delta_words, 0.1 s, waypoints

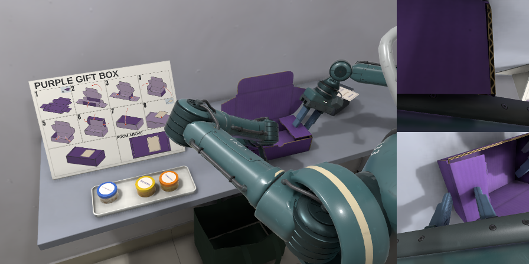R 336 660 867, -44 89 -14, -85 -46 -25, 40. L 117 703 834, -30 69 65, -95 -14 -29, 15. Base. Camera 1569, -1 62 78, 100 1 0

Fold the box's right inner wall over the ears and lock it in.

R left 7 down 27 near 1 tipaway 6 ccw 1 tipright 21 open 1 L right 1 down 12 away 2 tipleft 1 close 2 B500500500
